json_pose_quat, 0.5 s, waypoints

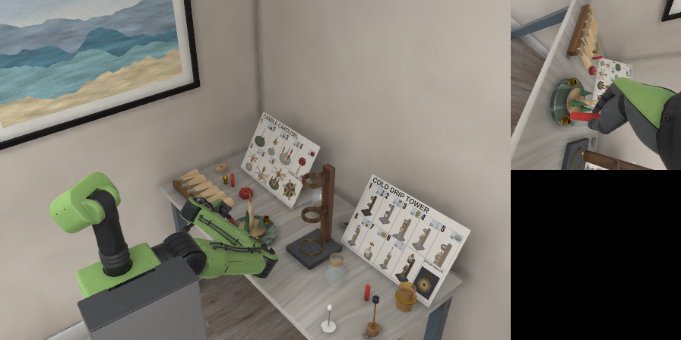R 411 -493 910, -32 -62 -72, 89 -46 -1, 4, tips 15 33 124, 15 61 126, 6 45 63, -10 43 55. Base. Camera -816 151 2052, 71 -44 -55, -55 -83 -4
{"arm": {"position": [0.411, -0.493, 0.910], "rotation": [0.192, 0.790, 0.484, -0.322], "gripper": 0.004, "thumb": [0.015, 0.033, 0.124], "index": [0.015, 0.061, 0.126], "middle": [0.006, 0.045, 0.063], "ring": [-0.010, 0.043, 0.055]}, "base": [0.000, 0.000, 0.000]}

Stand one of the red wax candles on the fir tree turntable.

{"arm": {"position": [0.408, -0.493, 0.911], "rotation": [0.194, 0.792, 0.483, -0.318], "gripper": 0.000, "thumb": [0.016, 0.042, 0.122], "index": [0.016, 0.053, 0.123], "ring": [-0.010, 0.042, 0.056]}, "base": [0.000, 0.000, 0.068]}
